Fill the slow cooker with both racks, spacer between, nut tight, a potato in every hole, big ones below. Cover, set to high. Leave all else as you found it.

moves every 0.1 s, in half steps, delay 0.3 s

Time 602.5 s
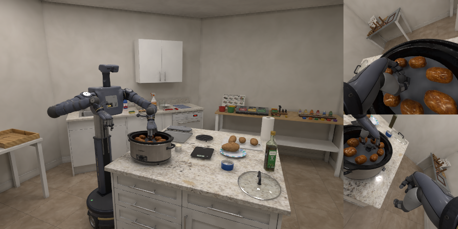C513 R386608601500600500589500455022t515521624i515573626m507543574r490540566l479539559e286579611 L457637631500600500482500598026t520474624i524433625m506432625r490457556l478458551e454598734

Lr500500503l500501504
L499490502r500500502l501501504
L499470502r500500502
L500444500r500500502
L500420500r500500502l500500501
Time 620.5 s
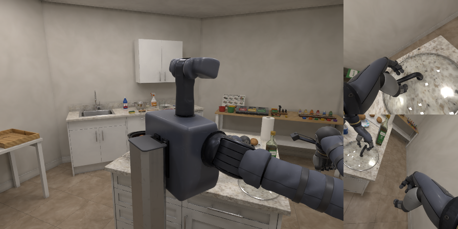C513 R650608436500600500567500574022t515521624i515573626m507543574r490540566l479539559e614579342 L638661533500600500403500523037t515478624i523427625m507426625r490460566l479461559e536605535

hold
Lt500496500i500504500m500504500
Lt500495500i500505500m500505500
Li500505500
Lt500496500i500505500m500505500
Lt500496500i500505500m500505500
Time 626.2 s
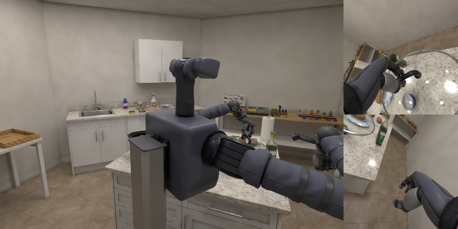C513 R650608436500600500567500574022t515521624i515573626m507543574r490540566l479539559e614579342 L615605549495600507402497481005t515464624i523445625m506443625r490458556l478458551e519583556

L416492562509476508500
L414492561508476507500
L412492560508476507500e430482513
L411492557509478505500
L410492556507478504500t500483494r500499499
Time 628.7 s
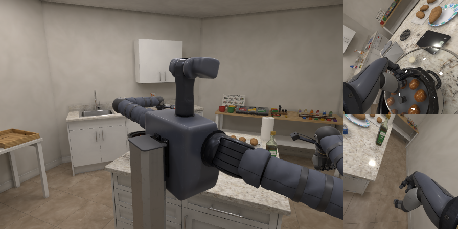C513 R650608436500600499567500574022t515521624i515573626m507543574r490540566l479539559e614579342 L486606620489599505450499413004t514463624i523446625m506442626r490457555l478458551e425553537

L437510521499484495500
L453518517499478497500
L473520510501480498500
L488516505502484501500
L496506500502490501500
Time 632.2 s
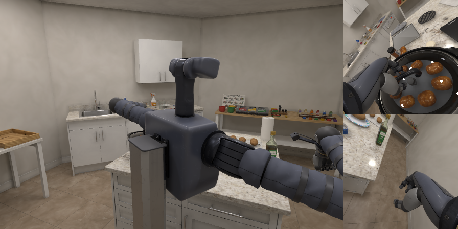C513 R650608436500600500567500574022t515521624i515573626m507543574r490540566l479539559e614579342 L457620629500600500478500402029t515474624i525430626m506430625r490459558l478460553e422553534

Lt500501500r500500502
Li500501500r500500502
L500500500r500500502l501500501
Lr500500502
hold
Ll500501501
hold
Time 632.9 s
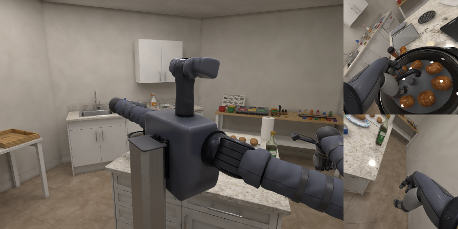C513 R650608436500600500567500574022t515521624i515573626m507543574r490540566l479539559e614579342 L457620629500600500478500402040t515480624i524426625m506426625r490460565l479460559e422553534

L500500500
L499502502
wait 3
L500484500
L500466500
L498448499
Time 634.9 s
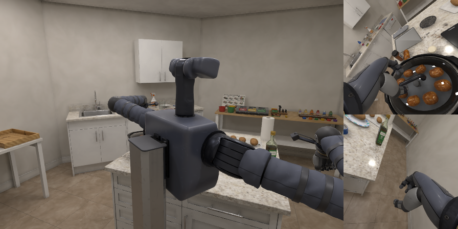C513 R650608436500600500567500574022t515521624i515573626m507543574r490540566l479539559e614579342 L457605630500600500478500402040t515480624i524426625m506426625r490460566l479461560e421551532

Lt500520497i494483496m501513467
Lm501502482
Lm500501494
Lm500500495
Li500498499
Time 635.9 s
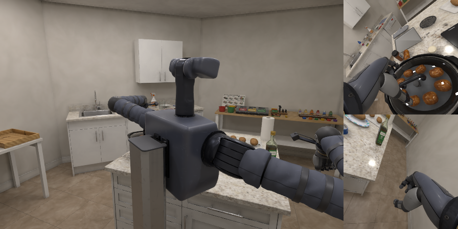C513 R650608436500600500567500574022t515521624i515573626m507543574r490540566l479539559e614579342 L457605630500600500478500402070t515512623i515398625m506456574r490460566l479461560e421551532

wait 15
L502498501
L503496502500502500500
L509490505501506503500
L515484506502508504500
L519480507503508506500
L525476510503510506500e513496514
L531474511503512506500e516490516
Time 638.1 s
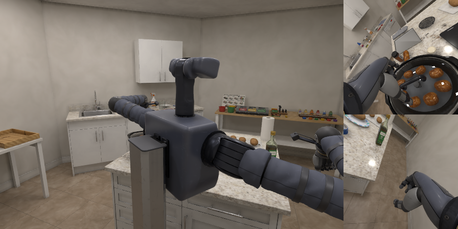C513 R650608436500600500567500574022t515521624i515573626m507543574r490540566l479539559e614579342 L458604630499600500475500403070t515512623i515399625m506456574r490460566l479461560e422551533

L535472511502514508500e519488518
L537470512502516508500e522490522
L542470511502518508500e522496522
L547470511504520509500e524496523
L550472510504522509500e525500524
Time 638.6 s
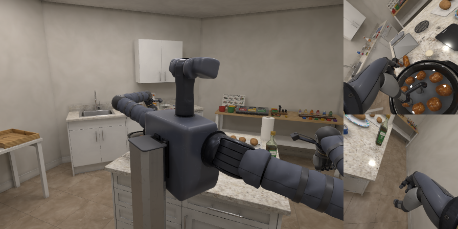C513 R650608436500600500567500574022t515521624i515573626m507543574r490540566l479539559e614579342 L466597633492600503465500406070t515512623i515399625m506456574r490460566l479461560e426550537

L553474508502522508500e528504528
L555478504501522505500e525506524
L554482503501524505500e525510524
L550486501499524506500e529510526
L548490500497524505500e528514523
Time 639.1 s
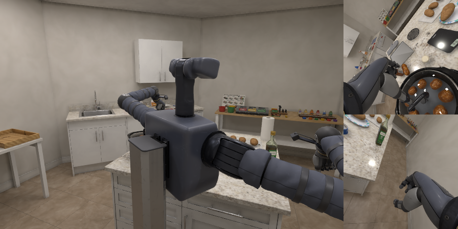C513 R650608436500600500567500574022t515521624i515573626m507543574r490540566l479539559e614579342 L479589636485599508447499415070t515512623i515399625m506456574r490460566l479461560e432550543

L543496497498524503500e523520520
L537500496497524501500e521524519
L530504496496522500500e521526519
L522510494496522500500e518530517
L513514494496522500500e514530512
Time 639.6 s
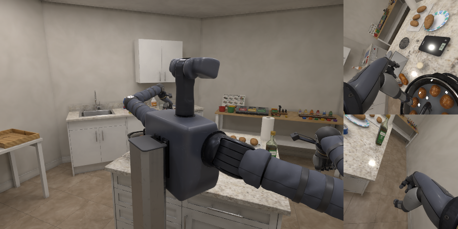C513 R650608436500600500567500574022t515521624i515573626m507543574r490540566l479539559e614579342 L492587636483598510429495430070t515512623i515399625m506456574r490460566l479461560e440553550

Re500502500 L506516494494520499500e513534510
L496518495492516498500e508534507
Re500498500 L485524494493516496500e504538505
Re502500501 L476522493494514494500e500536500
L468526491493512496500e495532497
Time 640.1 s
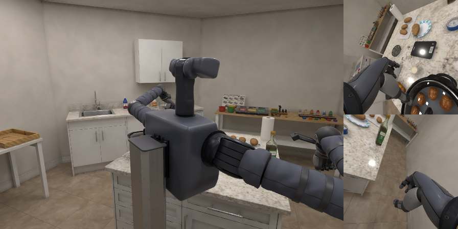C513 R650608436500600500567500574022t515521624i515573626m507543574r490540566l479539559e614579342 L496590634485599508417492445070t515512623i515399625m506456574r490460566l479461560e444561554

Re499502502 L462522490494512494500e490528494
L457522491494510494500e492530493
L450524490494508494500e489528491
L450520490496506495500e487524490
L447520488496506495500e485522487
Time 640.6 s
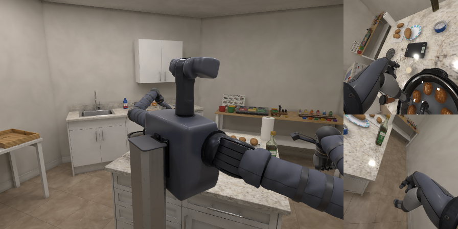C513 R650608436500600500567500574022t515521624i515573626m507543574r490540566l479539559e614578342 L488597632491600504410493457070t515512623i515399625m506456574r490460566l479461560e444571554

L445516487498504496500e483520486
L445516487498504496500e482516483
L448512486498504496500e485512487
L451510488499502497500e483508486
L456510488499500497500
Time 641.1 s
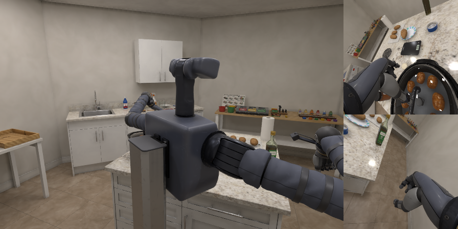C513 R650608436500600500567500574022t515521624i515573626m507543574r490540566l479539559e614579342 L474602629496600501408497462070t515512623i515399625m506456574r490460566l479461560e440578550

L460506489
L467504490499502497500e491504492
L473504491e490502490
L479502492e493504492
L486500496e497502494
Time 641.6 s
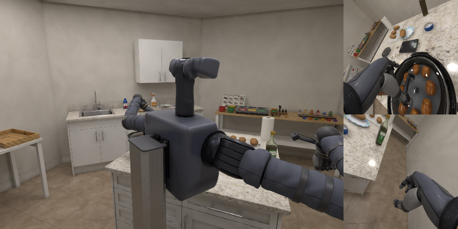C513 R650608436500600500567500574022t515521624i515573626m507543574r490540566l479539559e614579342 L462605626499600500407499463070t515512623i515399625m506456574r490460566l479461560e436582547

L492500498e497496498
Le498498499
hold
hold
hold
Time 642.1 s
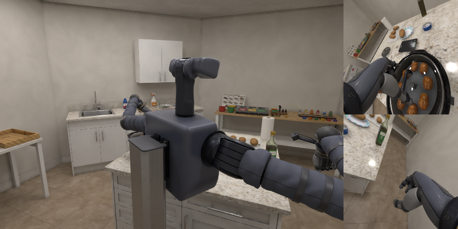C513 R650608436500600500567500574022t515521624i515573626m507543574r490540566l479539559e614579342 L458605624500600500407500464070t515512623i515399625m506456574r490460566l479461560e434582545

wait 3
L499500497498498499500
L491500488492490498500
L483500474482480494500
L471502458473468491500
L466500448465458489500
L461502440461454487500
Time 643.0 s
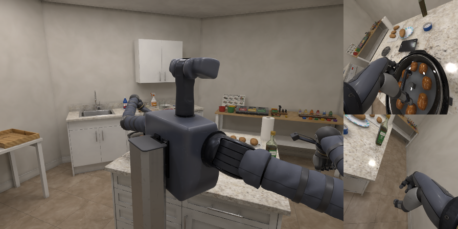C513 R650608436500600500567500574022t515521624i515573626m507543574r490540566l479539559e614579342 L457605623501600497408500461070t515512623i515399625m506456574r490460566l479461560e434583545

L461502440461454487500t500499500i500497499
L463506444460454489500e472520461
L464510447460452489500t500495501i500501500e466512455
L466516450459452488500t500496501i500501500e474518457
L470522455460454486500t500492501i500503500e483524462
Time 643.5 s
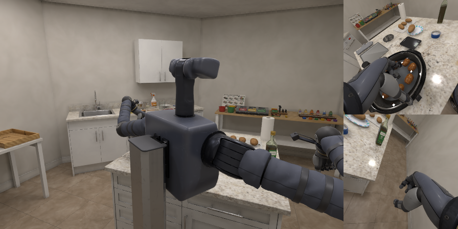C513 R650608436500600500567500574022t515521624i515573626m507543574r490540566l479539559e614579342 L448605608518594470429491431070t515512623i515398625m506456574r490460566l479461560e429591537

L474530462461454487500t500493501i500501500
L477536468460454489500t500491500i500503499
L479540472460454489500t500495500i500504498e482514459
L480542470461454487500t500492500e478512457
L479542469461454487500t500489500i500507499e486520457
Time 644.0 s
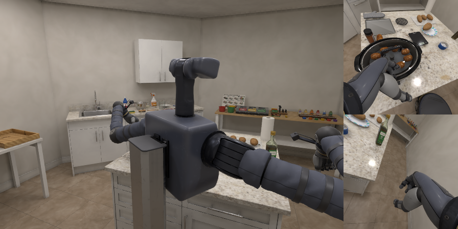C513 R650608436500600500567500574022t515521624i515573626m507543574r490540566l479539559e614579342 L441610595546575452462468413058t515504624i516405627m506456574r490460566l479461560e422597526

L479542469461454487500t500491500i500512500
L479544472460454489500t500489500i500513500
L483550474460452489500t500497500i500504500
L486556480461452487500t500490499i500508499m500500498r500500498l500499498
L486560485461454487500t500496500i500505500m500501500r499500500l501500500
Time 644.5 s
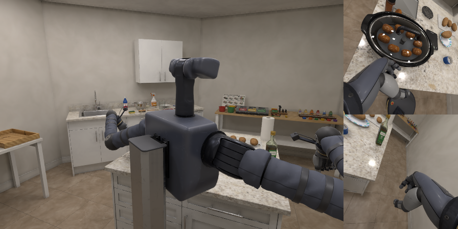C513 R650608436500600500567500574022t515521624i515573626m507543574r490540566l479539559e614579342 L436620587575550456494439421040t515491624i516415625m506456574r490460566l479461560e419603515

L487566490461454487500t500490500r500500501
L490574497461454487500t500496500i499504500m500500501r500500501l500500501
L494582503460454489500t500497500i499504500
L494586510460454489500t500497500i500504500
L496588514462454490500t500497500i500504500
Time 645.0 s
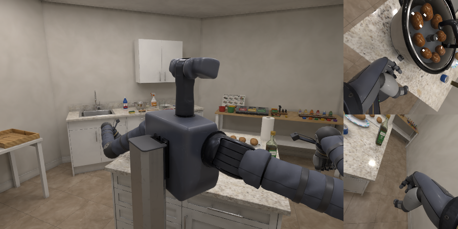C513 R650608436500600500567500574022t515521624i515573626m507543574r490540566l479539559e614579342 L433635583594527480514414452025t515481624i516426625m506457574r490460566l479461559e420611506

L498586515467458490500t500496499i501504499
L499570513473468491500t500490498i501510498m500500497r500500497l501500498
L498546511480478495500t500498500i500502500m500499500r499500500l501500500
L500522504491488499500t501493499i501507499m500500498r500500498l500500498
L500506500497496501500t500502501i499498501m500500502r500500501l500500501
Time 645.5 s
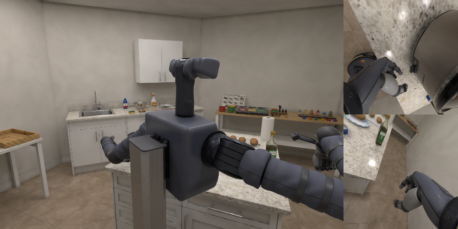C513 R650608436500600500567500574022t515521624i515573626m507543574r490540566l479539559e614579342 L432658587598514515515401493016t515475624i515431625m506457574r490460566l478461560e425618506

Lt500504501i499496501r500500501
hold
L502500501r500500501
L510502510
L521502519
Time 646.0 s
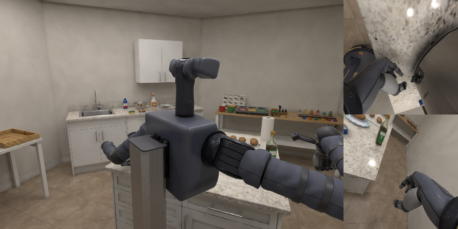C513 R650608436500600500567500574022t515521624i515573626m507543574r490540566l479539559e614579342 L431664588596514524513401503010t515471624i516435625m506457574r490460565l479461559e427619507

L528500523
L530500524
L526502522
L522502517t500495500i500504500
L513500510t500494500i500505500
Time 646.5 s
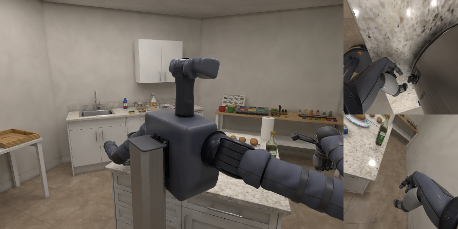C513 R650608436500600500567500574022t515521624i515573626m507543574r490540566l479539559e614579342 L435665592596514524513401503015t515475624i515432625m506456574r490460566l479461559e428620509

Li500505500
Lt499495500i500505500
Lt500495500i501505500
Li501506500
Lt500495500i500506500
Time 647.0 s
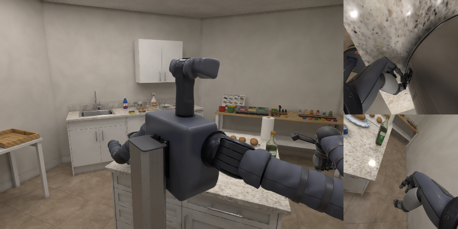C513 R650608436500600500567500574022t515521624i515573626m507543574r490540566l479539559e614579342 L440665596596514524513401503009t515470624i515436626m506456574r490460566l479461559e430621512

Lt500495500i500505500
Lt500497499i500503499
L500500500t501493497i501508497m500500498r500500498l500500499
L500500500501500503500t502492497i502510496m500500497r500500497l501500497
L500498500506500513500t502491497i502510496
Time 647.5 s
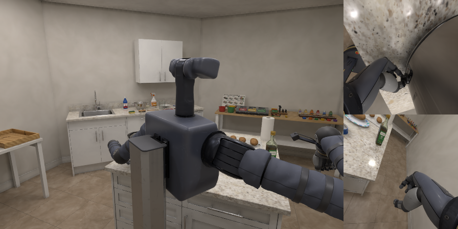C513 R650608436500600500567500574022t515521624i515573626m507543574r490540566l479539559e614579342 L440665595596514524513401503000t514464625i516442626m506456574r490460566l479461559e430621511

L500496500513500526500m500500497r500500497
L501494498519500539500i501509497m500500497r500500497l501500498
L501494498525500549500m500500497l501500498
L501494498526498554500t500491497m500500497r500500497l500500498
L503496499526498554500t500490497i502511496m500500497l500500498
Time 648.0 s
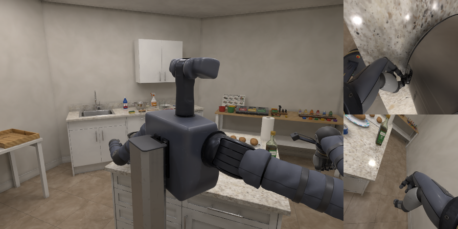C513 R650608436500600500567500574022t515521624i515573626m507543574r490540566l479539559e614579342 L440665595594522524523403499000t515463624i516444625m506456571r490460563l479461557e429622508

L503496499526500554500t500488496i502513495m500500497r500499497l500500498
L504498498528500555500t501485495i502514495m500500497l500499498
L504498498528500555500t502483494i503515494m500500497r500499498l500499498
L504500498525500556500t502484494i502512495r500499498
L504502498525498556500t502482493i503514494m500499498l500499499
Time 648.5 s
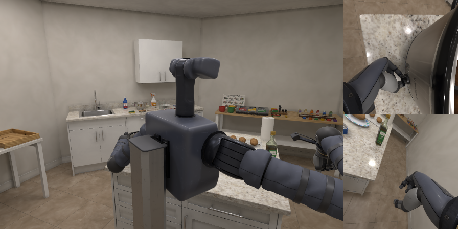C513 R650608436500600500567500574022t515521624i515573626m507543574r490540566l479539559e614579342 L440664595574558534566428477000t515463624i516445625m506456567r490460559l479461554e427624492

L504502498528498555500t502479492i502515494r499499499
L504504498528500555500t502477491i503517492r499498499l500499499e538532466
L503504499527498557500
L503506499527498557500t502479492e539526476
L501508498525498556500e514508487
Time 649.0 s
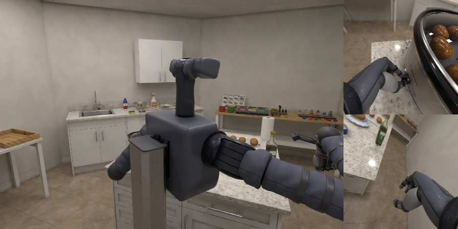C513 R650608436500600500567500574022t515521624i515573626m507543574r490540566l479539559e614579342 L441664595538576553591479465000t516464624i517446625m506455563r490459556l478459551e432629481

L500510500526498554500e492494502
L500510500526498552500e494496510
L497508501520500542500e505506507
L496508502513500529500e511510504
L495508501507498516500i503515493
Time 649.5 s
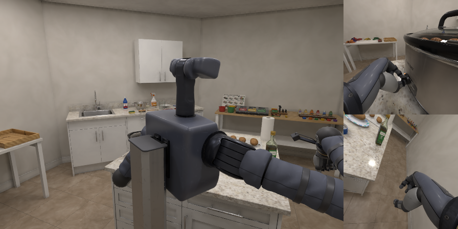C513 R651608436500600500567500574022t515521624i515573626m507543574r490540566l479539559e614579342 L441664595498569572587536467000t515464624i517447624m506455563r490457556l478458551e437633476

L494506503t502483494i502512495
Lt500494498i500504498
Lt498501500i498500500
Lt499502500i499498500
Lt500503500i500497500
